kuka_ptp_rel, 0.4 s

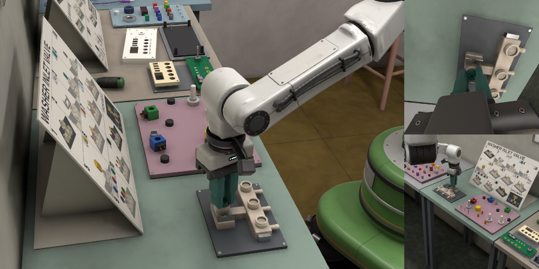R joints -41 71 105 49 -85 -66 83, 903 113 48, 0 0 -100, -100 8 0, 17. Torso joints 553. Base. Camera 1449 757 744, -51 -66 -55, -80 60 2

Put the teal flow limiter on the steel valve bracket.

PTP_REL {A1 0.38, A2 0.90, A3 2.33, A4 -0.26, A5 -2.46, A6 1.25, A7 0.10}
GRIP(31.8)
